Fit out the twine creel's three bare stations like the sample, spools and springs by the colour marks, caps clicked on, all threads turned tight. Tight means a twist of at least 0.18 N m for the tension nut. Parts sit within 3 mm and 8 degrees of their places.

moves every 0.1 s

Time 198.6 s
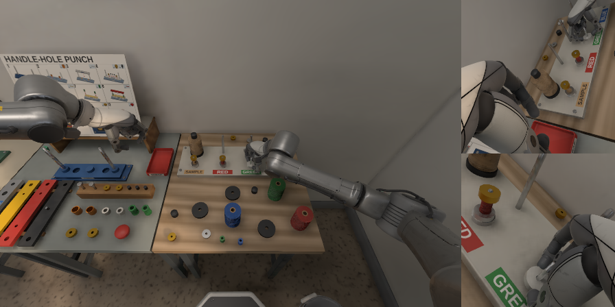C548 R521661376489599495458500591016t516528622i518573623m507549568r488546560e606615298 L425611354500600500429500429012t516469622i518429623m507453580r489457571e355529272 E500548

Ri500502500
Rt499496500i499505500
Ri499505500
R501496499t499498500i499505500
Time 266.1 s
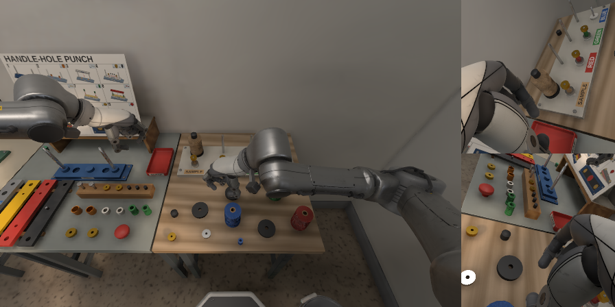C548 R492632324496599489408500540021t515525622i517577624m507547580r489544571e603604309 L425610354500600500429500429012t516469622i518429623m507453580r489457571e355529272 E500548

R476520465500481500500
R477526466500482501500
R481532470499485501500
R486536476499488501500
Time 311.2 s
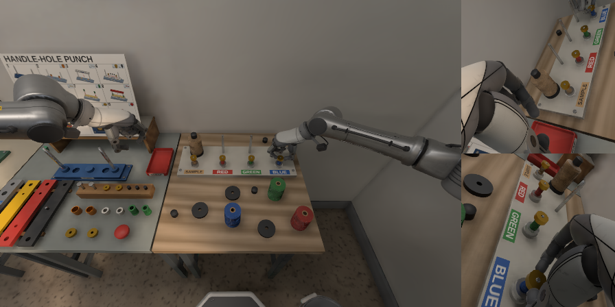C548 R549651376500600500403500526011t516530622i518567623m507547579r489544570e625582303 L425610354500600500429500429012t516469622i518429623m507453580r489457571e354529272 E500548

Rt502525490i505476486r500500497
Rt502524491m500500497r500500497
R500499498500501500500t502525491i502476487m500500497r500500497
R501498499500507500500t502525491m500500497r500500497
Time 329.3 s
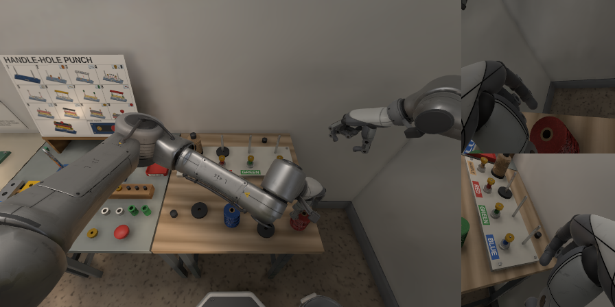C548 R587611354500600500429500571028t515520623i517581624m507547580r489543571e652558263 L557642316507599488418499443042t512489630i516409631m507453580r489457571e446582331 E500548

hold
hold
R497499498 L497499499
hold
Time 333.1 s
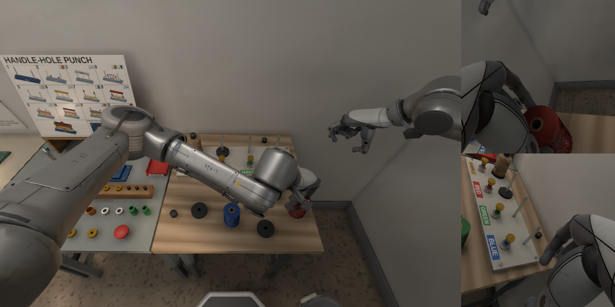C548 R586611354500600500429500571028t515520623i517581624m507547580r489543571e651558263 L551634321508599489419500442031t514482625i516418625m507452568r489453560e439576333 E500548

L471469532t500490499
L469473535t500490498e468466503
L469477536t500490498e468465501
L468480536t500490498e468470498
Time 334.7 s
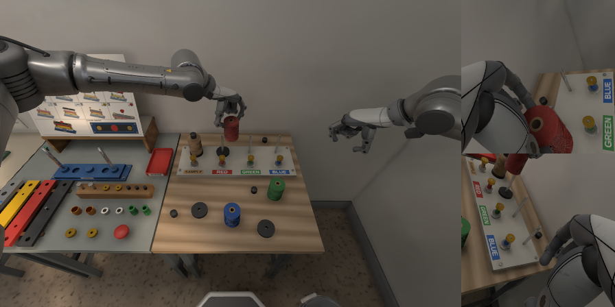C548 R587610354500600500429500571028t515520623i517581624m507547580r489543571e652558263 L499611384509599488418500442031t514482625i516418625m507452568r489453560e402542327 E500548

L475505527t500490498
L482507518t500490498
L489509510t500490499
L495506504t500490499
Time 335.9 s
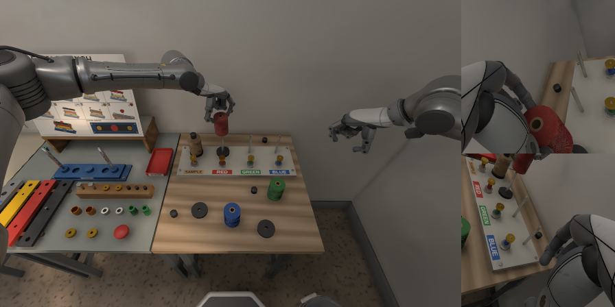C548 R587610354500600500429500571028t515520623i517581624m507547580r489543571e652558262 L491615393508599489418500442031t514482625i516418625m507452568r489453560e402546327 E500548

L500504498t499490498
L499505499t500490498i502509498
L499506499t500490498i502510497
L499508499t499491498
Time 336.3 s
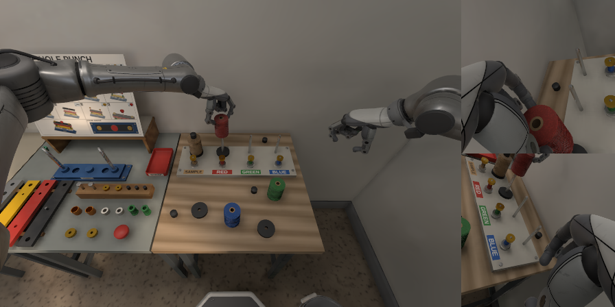C548 R587610354500600500429500571028t515520623i517581624m507547580r489543571e652558262 L491617393508599488418500442030t514481625i517417625m507452568r489453560e402548327 E500548

L499511498t499491498
L499515498t500490498i501509498
L499524498t500490499e506512503
L499535499t499490500i500508500
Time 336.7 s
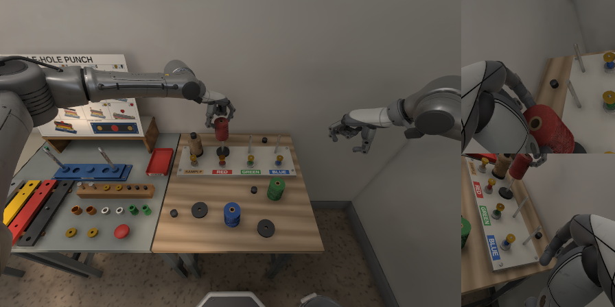C548 R587610354500600500429500571028t515520623i517581624m507547580r489543571e652558263 L491621394508599489418500442031t514482624i517418624m507452568r489453560e403551328 E500548

L499534501t500490499
L499532499t500490499i501509498
L499527498t499490499
L499520499t499490499
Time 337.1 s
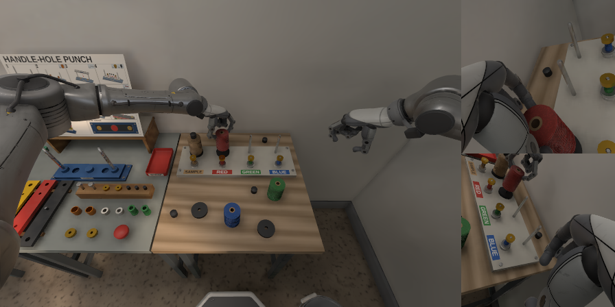C548 R587610354500600500429500571028t515520623i517581624m507547580r489543571e652558263 L491637393508599488418500442031t514482624i517418625m507452568r489453560e405559328 E500548

L499514499t500490498
L498508499t500490498
L498504500t500490498
Lt500495499i500504499
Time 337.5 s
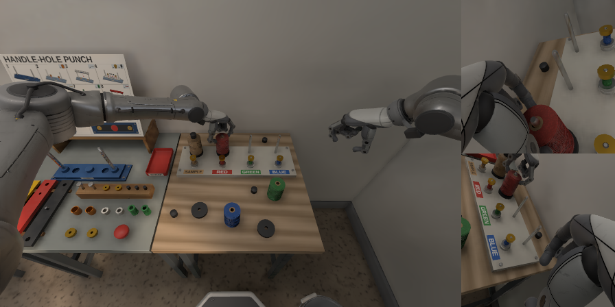C548 R587610354500600500429500571028t515520623i517581624m507547580r489543571e652558263 L491641393508599488418500442031t514482624i517418624m507452568r489453560e405562328 E500548

Lt500500501i500500501
Lt500500501i500499501
Lt500500502
L499498499t500500501i500499501
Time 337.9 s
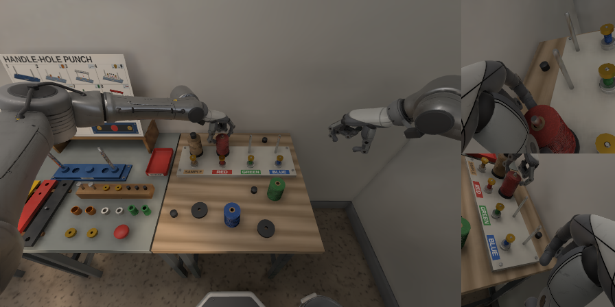C548 R587610354500600500429500571028t515520623i517581624m507547580r489543571e652558263 L491642394508599489418500442033t514483625i517417625m507452568r489453560e405562328 E500548

Lt500501502i500499502
Lt499506505i500496505
Lt499504504i500497504
Lt500502502i500497503m500501504r500502504
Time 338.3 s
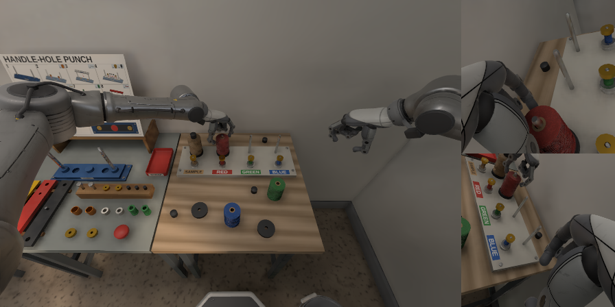C548 R587610354500600500429500571028t515520623i517581624m507547580r489543571e652558263 L491641394508599489418500442039t513488630i517413630m507452568r489453560e405562328 E500548

L500499498t500500499i499498500m500501506r500501505
Lm500500506r500501506
Lm500500507r500501506
L499499498i500499500m500500506
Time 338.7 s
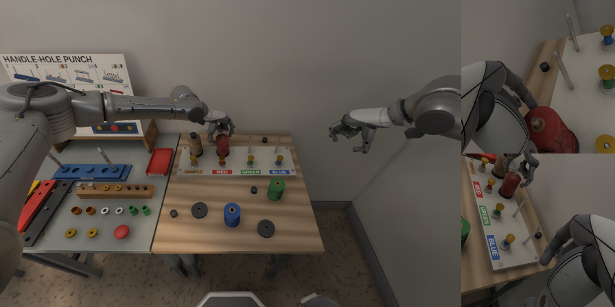C548 R587610354500600500429500571028t515520623i517581624m507547580r489543571e652558262 L491641393508599489418500442040t513488629i516411630m507452575r489455567e405562328 E500548

Lm500501505r500502504
L499497498
L499490499
L499483498e500489501
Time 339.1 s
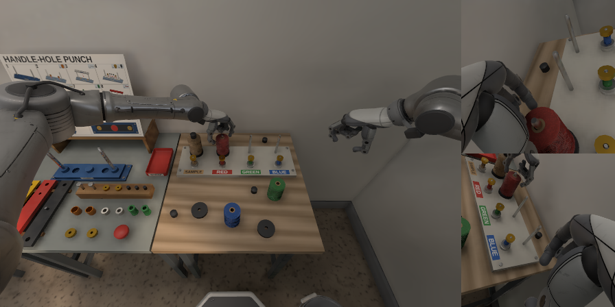C548 R587610354500600500429500571028t515520623i517581624m507547580r489543571e652558262 L491640393508599489418500442040t513488629i516411630m507453580r489457571e405561328 E500548

L501482495
L504486491t500498498i500502498
L509493484501501501500t501495495i500505495
L514500477502500502500t502492494i500508494
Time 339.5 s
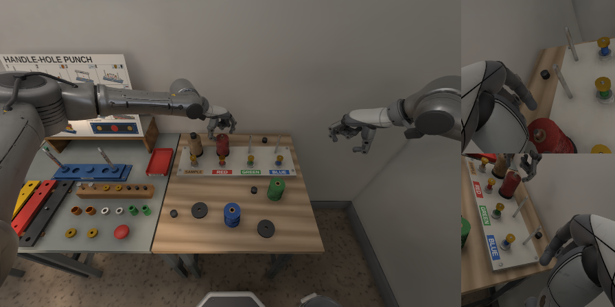C548 R587610354500600500429500571028t515520623i517581624m507547580r489543571e652558263 L492635391508599489418500442038t513487628i516412629m507453580r489457571e404557328 E500548

L520506468503500502500t502491495i501509496
L524509461503500501500t502491497i501504498
L525513458502501501500t501494499i500503499
L526515458502501501500t500498501
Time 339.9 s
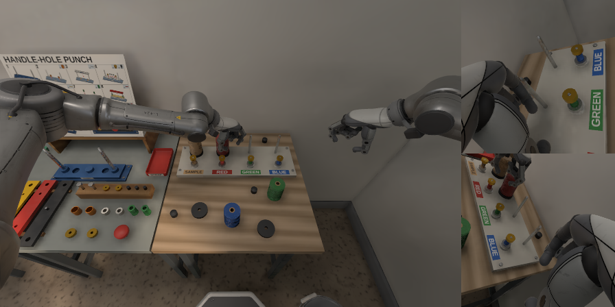C548 R587610354500600500429500571028t515520623i517581624m507547580r489543571e652558263 L502638376505600493418500443022t515475622i517421623m507453580r489457571e403561327 E500548

L526518458503500502500t498506504i500504499
L527519458503500502500t499507501i500501500
L525520459503500502500t500502499i500502501
L524522460503501501500i500501501
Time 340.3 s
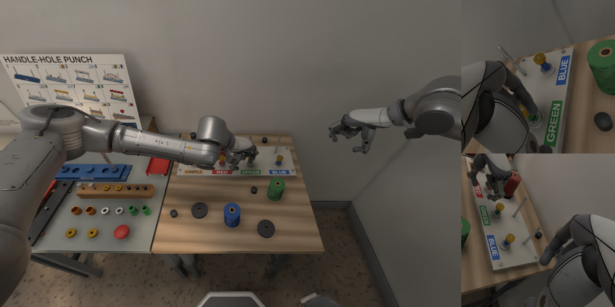C548 R587611354500600500429500571028t515520623i517581624m507547580r489543571e652558263 L513646360502600497418500442026t514481624i517423623m507453580r489457571e407575326 E500548

L521523465502501501500t501497498e517531497
L517524471502500501500t501495499e517527497
L512521481t500497499i500503499e513522496
L506517488t500494499i501507498m500500498r500499498
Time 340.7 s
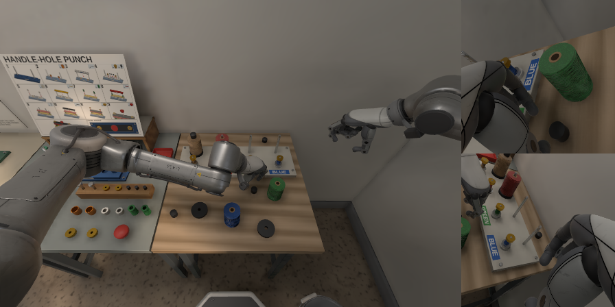C548 R587610354500600500429500571028t515520623i517581624m507547580r489543571e652558263 L521656348500600500418500443020t515476622i517425624m507453580r489457571e413587325 E500548

L501510495t500498500i500499500m500499500r500500501
Lr500500501
L500500499i499496501
Li500499500
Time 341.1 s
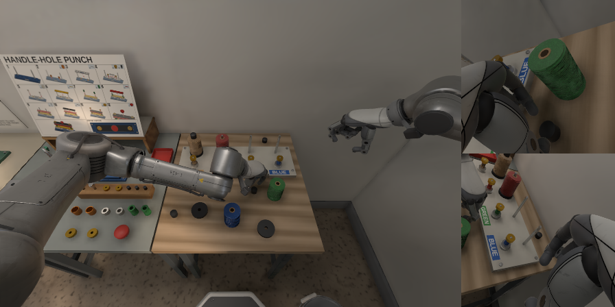C548 R587611354500600500429500571028t515520623i517581624m507547580r489543571e652558263 L522659347500600500418500443019t516474622i517425624m507453580r489457571e414590324 E500548

hold
L499503497
L500507496500500501500
L500510497
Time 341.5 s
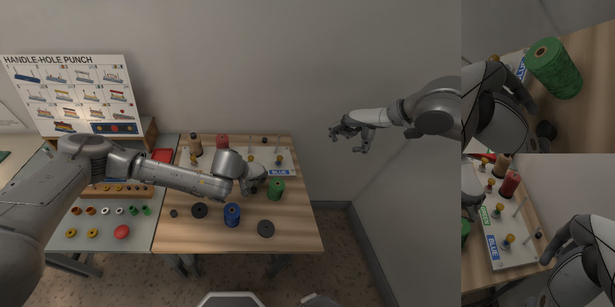C548 R587611354500600500429500571028t515520623i517581624m507547580r489543571e652558263 L522660347500600500418500443019t516474622i517425623m507453580r489457571e414591324 E500548

L499510499
L499509499
L499506499
hold
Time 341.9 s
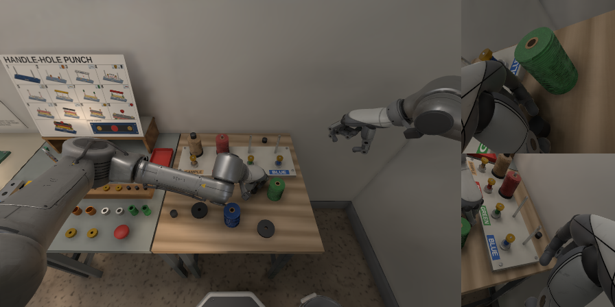C548 R587611354500600500429500571028t515520623i517581624m507547580r489543571e652558263 L522664346499600500418499443019t516474622i517425623m507452580r489457571e415593323 E500548

L499500499
Lt500499500i500502500
Lt501495500i501505500
L499500499t501492500i501508500
Lt502490500i501505500
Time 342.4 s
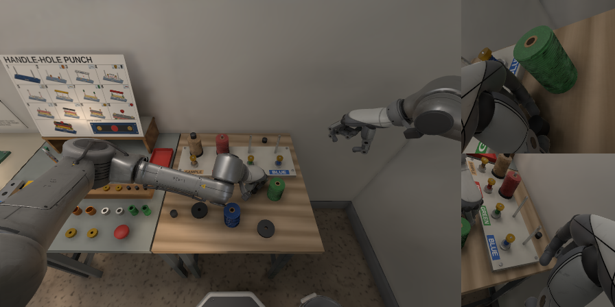C548 R587611354500600500429500571028t515520623i517581624m507547580r489543571e652558263 L522665347499600500418499443013t516470622i518429624m507453580r489457571e415594322 E500548

Lt501496500i500505500
Lt500500499i500502499
Lt500498499i501505498m500501499r500500498
Lt500494498i501508497m500500496r500500497
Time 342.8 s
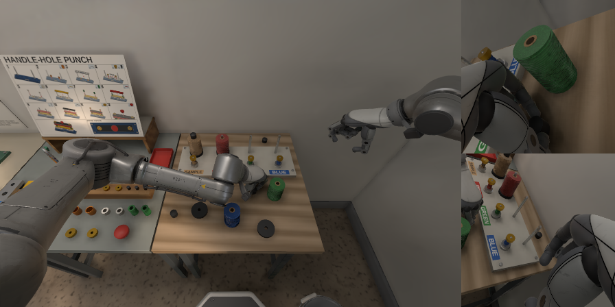C548 R587611354500600500429500571028t515520623i517581624m507547580r489543571e652558263 L522665347499600500418499443010t517468622i518431624m507453580r489457571e415594322 E500548

Lt500493498i501507497r500500497
Lt501492498i501507497m500500497r500500497
Lt500492498m500500497r500500497
Lt500492498m500500497r500500497
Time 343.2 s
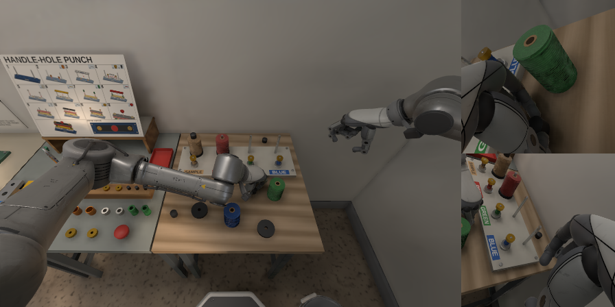C548 R587611354500600500429500571028t515520623i517581624m507547580r489543571e652558263 L522665346499600500418499443009t517467622i518433623m507453575r489456567e415594322 E500548

Lt500492499m500500497r500500497
Lt500492498m500500497r500499497
hold
L499498499t500493498m500500497r500499497
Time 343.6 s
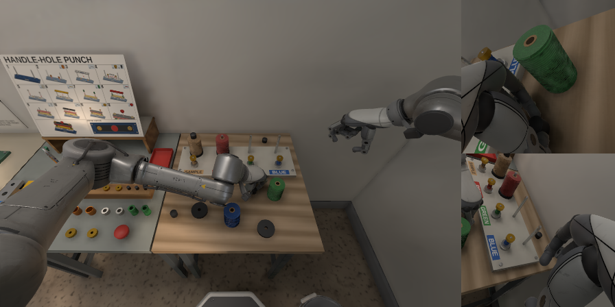C548 R587611354500600500429500571028t515520623i517581624m507547580r489543571e652558263 L522665346499600500418499443008t517467622i518432623m507453571r489456563e415594322 E500548

L499493500
L498487501t500493498m500499497r500499498
L494479507
L489472514
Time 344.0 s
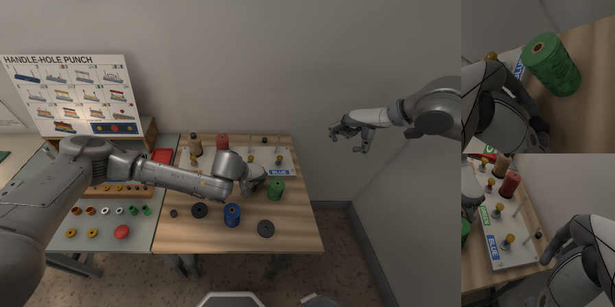C548 R587611354500600500429500571028t515520623i517581624m507547580r489543571e652558263 L521660348499600500418499443009t517467622i518432623m507452568r489455561e414591324 E500548

L482467525e487463510
L477466533e485458509
L474467539e485458507
L473469540e487460505
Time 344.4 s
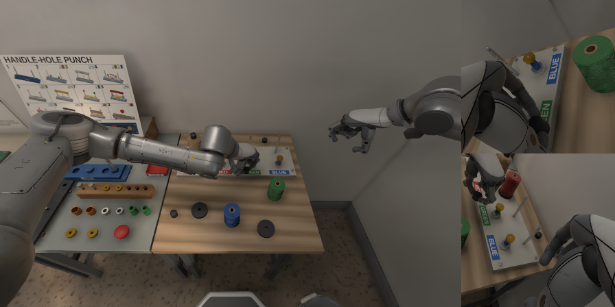C548 R587611354500600500429500571028t515520623i517581624m507547580r489543571e652558263 L513647360499600500418499443009t517467622i518432623m507452568r489454561e408575327 E500548

L472471540t500493498i501507498r500499499e488462503
L471472541t500493498e491463502
L471474542t500493498e495465502
L471477542t500493498e497467501
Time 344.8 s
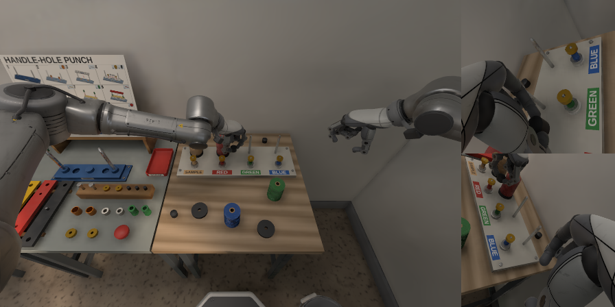C548 R587611354500600500429500571028t515520623i517581624m507547580r489543571e652558263 L501637378499600500418499443009t517467622i518432624m507452568r489453560e403560327 E500548

Re499502503 L474482537t500493498e501474502
L478486531t500493498e503481502
L484492522501500500500t500493498e504490502
L489497514t500493498
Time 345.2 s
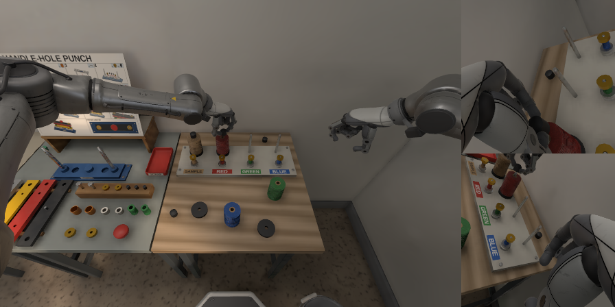C548 R587610354500600500429500571028t515520623i517581624m507547580r489543571e652557262 L493630390500600500418500443009t517467622i518432624m507452568r489453560e403551328 E500548

L494499506t500493498
Lt500493498
Lt500493498
Lt500493498
L499500499t500493498
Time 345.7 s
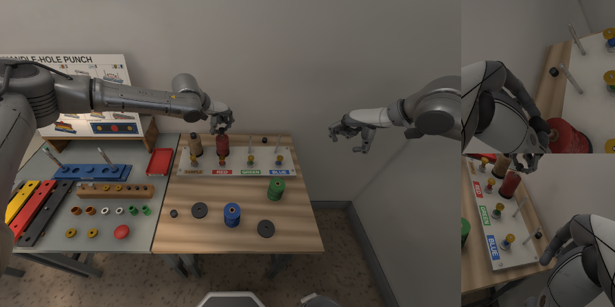C548 R587611354500600500429500571028t515520623i517581624m507547580r489543571e652557262 L491631393500600500418500443009t517467622i518432624m507452568r489453560e404551328 E500548

L499501499t500493498
L500503499t500493498
L500504499t500493498
L499505498t500493498
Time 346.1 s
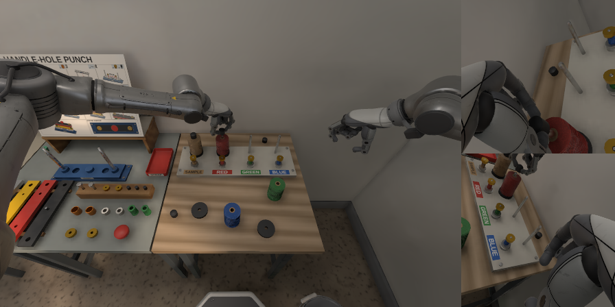C548 R587610354500600500429500571028t515520623i517581624m507547580r489543571e652557262 L491632393500600500418500443009t517467622i518432624m507452568r489453560e404552328 E500548

L499506498t500493498
L499507498t500493498
L499506499t500493498
L499506499t500493498
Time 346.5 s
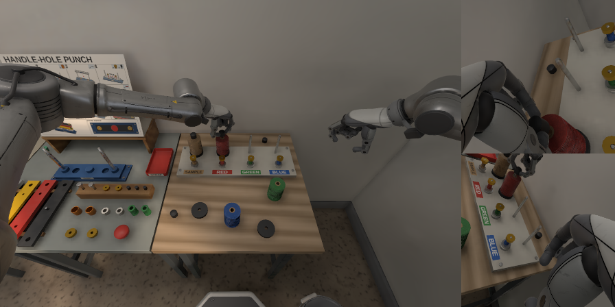C548 R587610354500600500429500571028t515520623i517581624m507547580r489543571e652557263 L491635393500600500418500443009t517467622i518432623m507452568r489453560e404554328 E500548

Lt499493498
Lt499493498
Lt499493498
L499499499t499493498
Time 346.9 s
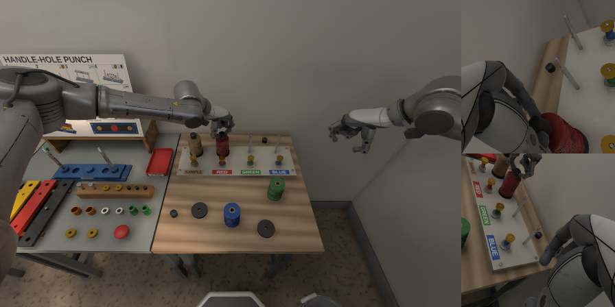C548 R587611354500600500429500571028t515520623i517581624m507547580r489543571e652557263 L491636393499600500418500443009t517467622i518432623m507452568r489453560e404555328 E500548

Lt499493498
Lt499493498
Lt500490497i502509496m500500501r500500501
L499500499t501482494i504517491m500500502r500501502
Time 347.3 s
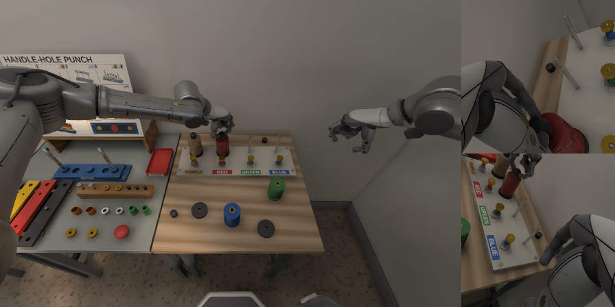C548 R587610354500600500429500571028t515520623i517581624m507547580r489543571e652557263 L491636393500600500418500443009t517467622i518432623m507452568r489453560e404555328 E500548

L499501499t502474490i505524486m500500501
L499502499t502474490r499500500
L499503498t502474489m500500499r500499499
L499504499t502474489i504522488
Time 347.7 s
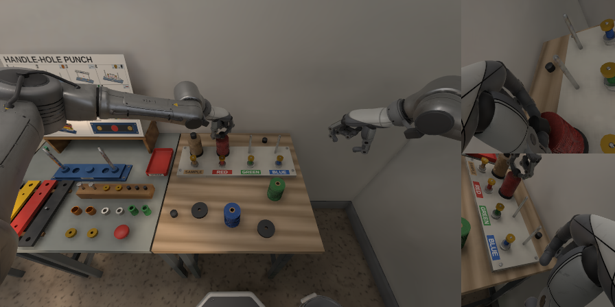C548 R587610354500600500429500571028t515520623i517581624m507547580r489543571e652557263 L491637393500600501418500443008t517467622i519434622m507452569r489454561e404556328 E500548

L499505499t502474489
L499506499t502474490i504522489
L499507499t502474490
L499505499t502474490
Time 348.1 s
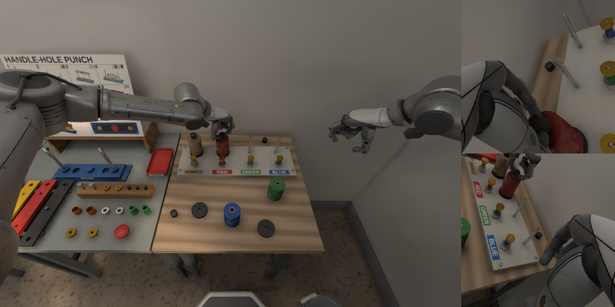C548 R587611354500600500429500571028t515520623i517581624m507547580r489543571e652558263 L491638394500600501418500443008t517467621i520434622m507452568r489453561e405557329 E500548

Lt502474490
L499501499t502473490
L499499499t502473490
L499496499t502474490
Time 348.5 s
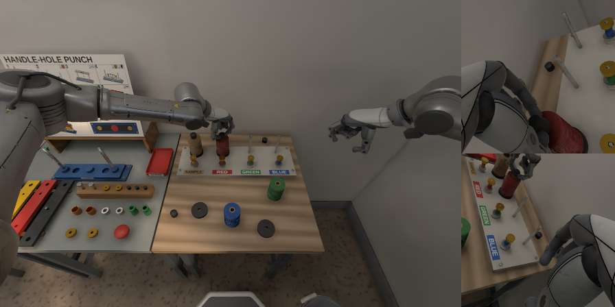C548 R587611354500600500429500571028t515520623i517581624m507547580r489543571e652558263 L491637393499600501418500443007t517467622i520434622m507452568r489453561e405556328 E500548

L499495499t503474489
L499496499t503474489
Lt503474489
Lt503474489
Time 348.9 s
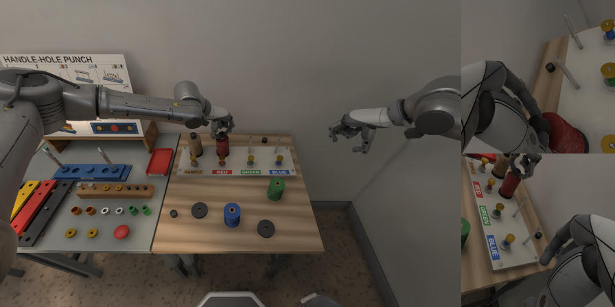C548 R587610354500600500429500571028t515520623i517581624m507547580r489543571e652557263 L491636393500600500418500443007t517467622i520434622m507452568r489453561e404556328 E500548

Lt503474489
L499498499t503476490i503520490
L499497499t502481493i502516493m500500499
L499494499t502484494i503512495
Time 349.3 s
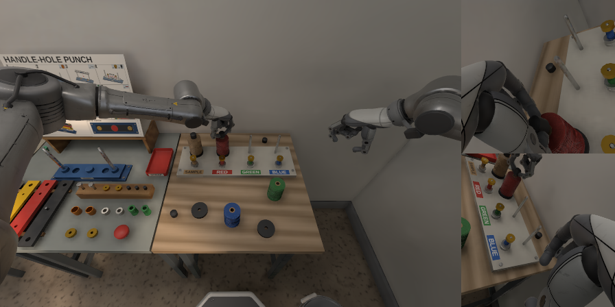C548 R587610354500600500429500571028t515520623i517581624m507547580r489543571e652557263 L491636393500600500418500443008t517467622i519434623m507452568r489453561e404555328 E500548

L499491499t502486495i502510496
L499490498t501488496i500509497
L499489498t501489496i500509497
L500489498t501490497i501508497
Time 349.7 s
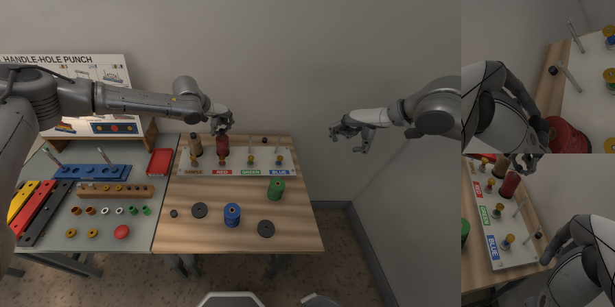C548 R587611354500600500429500571028t515520623i517581624m507547580r489543571e652557262 L491632393500600500418500443008t517467622i518433623m507452567r489453561e404553328 E500548

L500492499t501491497i501508497
Lt501491497
Lt501491497i501507497
Lt501492497
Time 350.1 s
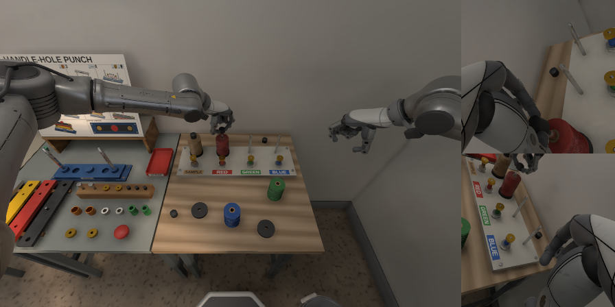C548 R587611354500600500429500571028t515520623i517581624m507547580r489543571e652557262 L491631393500600500418500443008t517467622i518432623m507452567r489453561e404552328 E500548

L499499498501500500500
L499500498508500502500t501492498i501507498
L499501498514500503500t501492498
L499503497511500502500t501492498
